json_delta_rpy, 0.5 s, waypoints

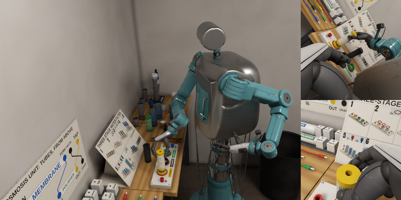R 408 154 144, 20 53 -83, 94 -34 0, 35, tips 15 22 124, 24 71 125, 7 72 125. L 63 203 218, 24 -97 3, -91 -22 34, 96, tips 15 12 123, 21 -106 124, 4 -106 125. Base. Camera 556 1287 1017, -10 -90 -42, -98 15 -9

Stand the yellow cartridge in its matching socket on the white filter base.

{"right": {"position": {"x": 0.0, "y": -1.0, "z": -12.6}, "rotation": {"roll": -0.7, "pitch": -0.2, "yaw": -0.3}, "grip": 0.20, "thumb": {"thumb_x": 3.0, "thumb_y": 26.0, "thumb_z": -8.0}, "index": {"index_x": -2.0, "index_y": -12.7, "index_z": -2.9}, "middle": {"middle_x": -0.5, "middle_y": -13.3, "middle_z": -4.1}}, "left": {"position": {"x": 0.1, "y": -0.1, "z": -0.1}, "thumb": {"thumb_x": 0.0, "thumb_y": -0.1, "thumb_z": 0.0}}}
